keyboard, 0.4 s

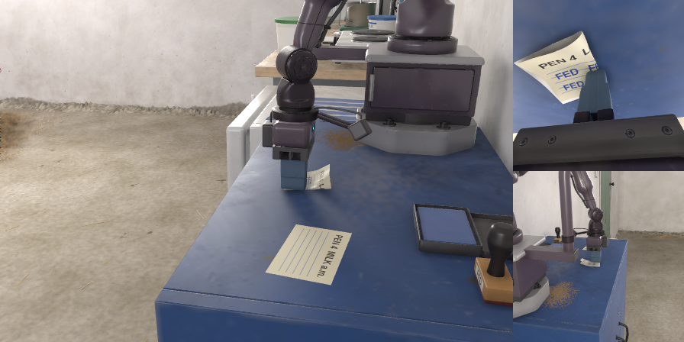R 57 307 754, 0 100 -1, -21 -1 -98, 0. Camera 1220, 0 36 93, 100 1 0

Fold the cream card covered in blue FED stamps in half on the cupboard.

> d6 r32 s1 q2
